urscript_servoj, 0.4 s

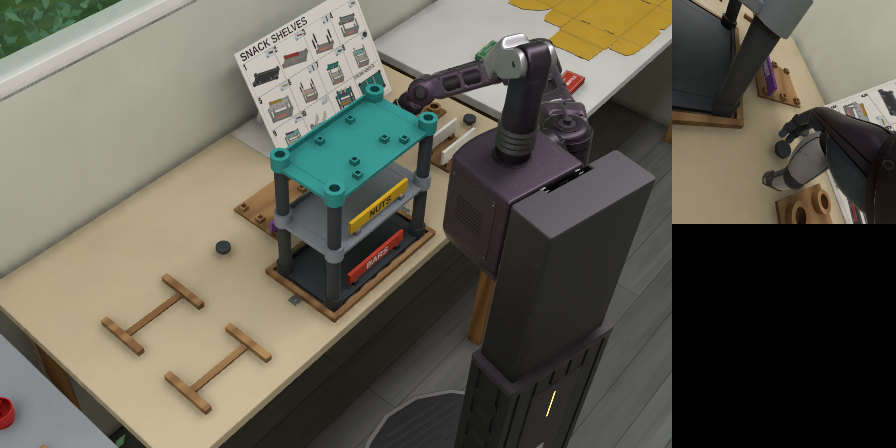R joints 85 41 -114 85 113 -28 -37, 537 -107 67, 2 2 -100, 44 90 3, 50, tips 13 8 104, 20 70 105, 5 70 105, -8 34 56, -18 33 50. Torso joints 685. Base. Camera -668 874 1405, 57 -41 -71, -58 -82 1
servoj([1.4813, 0.7193, -1.9819, 1.4848, 1.9652, -0.4875, -0.6401])
rq_move(98)
set_thumb([0.013, 0.008, 0.104])
set_index([0.020, 0.070, 0.105])
set_middle([0.005, 0.070, 0.105])
set_ring([-0.008, 0.034, 0.056])
set_little([-0.018, 0.033, 0.050])
set_torso([0.685])
set_base([0.000, 0.000, 0.0000])

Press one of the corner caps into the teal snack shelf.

servoj([1.4494, 0.6382, -1.9566, 1.3596, 2.0372, -0.5109, -0.7132])
rq_move(97)
set_ring([-0.008, 0.033, 0.056])
set_little([-0.017, 0.033, 0.050])
set_base([0.000, 0.000, -0.0001])
